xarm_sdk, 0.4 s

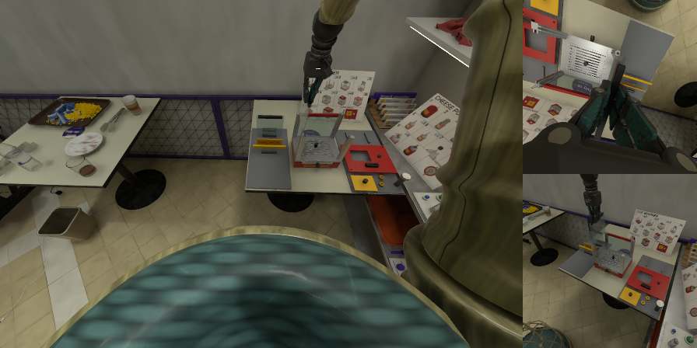R 788 -180 383, 7 1 -100, 1 100 1, 11. Base. Camera 123 1 767, 58 1 -81, 1 -100 0
arm.set_servo_cartesian([788.3, -180.1, 383.1, 179.2, 4.0, 179.6])
arm.set_gripper_position(80)
base.move(0.0, 0.0, 0.0)

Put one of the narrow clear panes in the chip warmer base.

arm.set_servo_cartesian([794.1, -179.7, 377.9, 179.2, 1.3, 179.6])
arm.set_gripper_position(0)
base.move(0.1, 0.0, 0.0)
